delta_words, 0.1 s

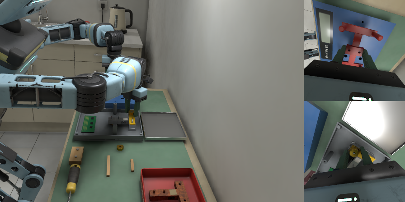R -37 526 963, -1 100 0, 81 1 -59, 36. L -148 476 1190, 1 100 0, 99 -1 12, 50. Base. Camera 1393, 4 43 90, 100 -9 0

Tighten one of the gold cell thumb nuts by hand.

R right 0 tipaway 1 ccw 30 L right 0 close 10 B500500500
